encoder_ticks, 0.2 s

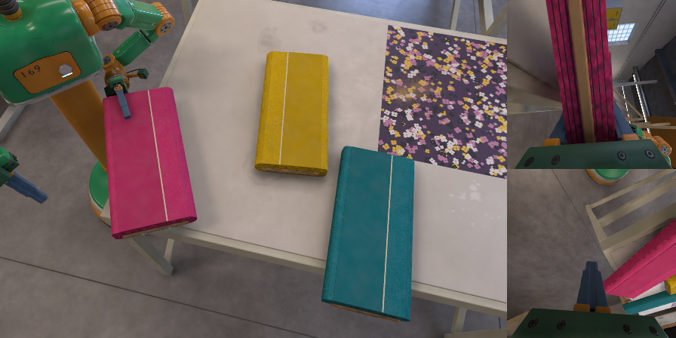R joints 110 63 -99 125 -88 70 -128, 376 -146 904, 32 24 -92, -21 96 17, 0. L joints -30 50 -73 124 -114 -77 21, 234 117 843, 99 -15 2, -2 1 100, 44. Torso joints 707. Camera 908 96 1672, -39 25 -89, 53 85 1
3300,2764,916,3467,1043,2849,596,0,1707,2612,1216,3456,751,1170,2285,44,707

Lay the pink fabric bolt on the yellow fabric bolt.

3301,2767,917,3472,1043,2850,598,0,1717,2601,1215,3424,721,1150,2308,34,707
